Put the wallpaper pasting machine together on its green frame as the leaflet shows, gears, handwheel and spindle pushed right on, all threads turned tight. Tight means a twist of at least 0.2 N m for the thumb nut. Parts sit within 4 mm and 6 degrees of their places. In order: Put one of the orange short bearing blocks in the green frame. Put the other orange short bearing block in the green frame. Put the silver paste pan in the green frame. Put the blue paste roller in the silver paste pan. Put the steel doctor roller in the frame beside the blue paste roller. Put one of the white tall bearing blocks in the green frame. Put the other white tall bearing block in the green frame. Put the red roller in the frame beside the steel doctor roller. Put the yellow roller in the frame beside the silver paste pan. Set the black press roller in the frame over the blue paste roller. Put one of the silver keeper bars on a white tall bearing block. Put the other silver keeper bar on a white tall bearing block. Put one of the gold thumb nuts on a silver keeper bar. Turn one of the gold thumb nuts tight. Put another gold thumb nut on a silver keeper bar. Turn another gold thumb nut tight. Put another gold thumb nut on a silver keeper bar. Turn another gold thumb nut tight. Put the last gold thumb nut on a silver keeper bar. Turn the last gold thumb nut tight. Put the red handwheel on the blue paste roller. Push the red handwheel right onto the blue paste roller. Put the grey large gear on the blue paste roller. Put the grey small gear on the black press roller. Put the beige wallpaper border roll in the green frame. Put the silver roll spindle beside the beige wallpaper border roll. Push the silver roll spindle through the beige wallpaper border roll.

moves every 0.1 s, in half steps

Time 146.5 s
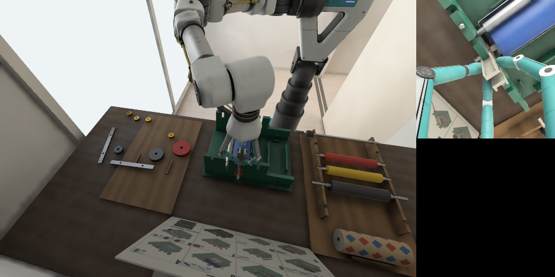C551 R521623327504600505597495522017t500491700i520511703m492508701e489544409

hold
hold
hold
R503512503
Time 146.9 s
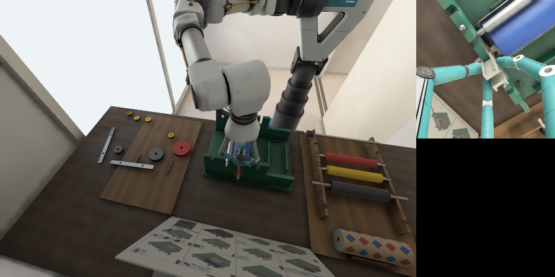C551 R521624327506600506597493522017t500491700i520511703m492508701e489545408

R503526503
R503540503
R502544501
R503540500
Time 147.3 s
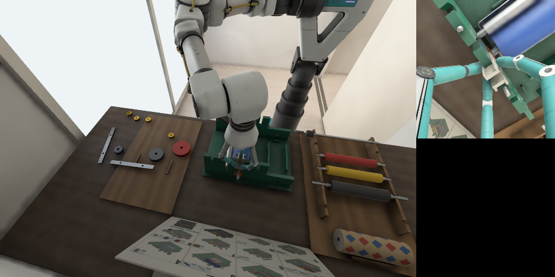C551 R521630328506600506597493522017t500491700i520511703m492508701e489547408

R503534500
R503528503e502512494
R503520503e502508494
R503510503500500500500e504504493
